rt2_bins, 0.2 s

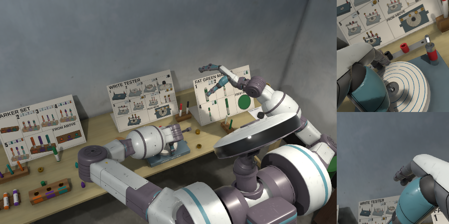R 733 -237 424, 40 78 -48, 88 -18 44, 119, tips 21 -13 152, 30 130 154, 6 130 155. L 728 1 57, 5 -4 -100, -98 -18 -5, 119, tips 21 19 148, 30 -138 149, 6 -135 152. Base. Camera -268 465 1309, 66 -32 -67, -43 -90 1

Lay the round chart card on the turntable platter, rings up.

0 140 118 112 100 127 124 0 128 128 128 128 128 128 128 128 128 128 128 128 128 128 128 0 128 128 128 128 128 128 128 128 128 128 128 128
